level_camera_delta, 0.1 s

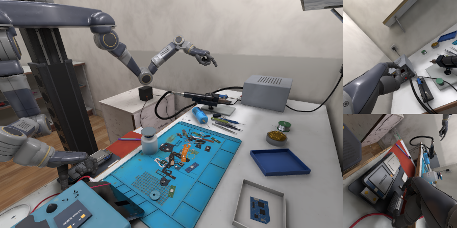R -298 424 376, 30 93 -22, 59 0 81, 36, tips 15 12 112, 15 81 113, 6 44 75, -10 40 66, -21 39 59. L 201 203 983, 35 91 -21, -78 41 48, 0, tips 33 -78 94, 29 -110 121, 5 -41 64, -9 -37 58, -22 -37 54. Base. Camera 1149, -2 45 89, 100 4 0

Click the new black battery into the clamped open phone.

R496503493500500500499t499500501i500500500m500500500r500500500l500500500 L500500500t500500500i500500500m500500500r500500500l500500500 B500500500
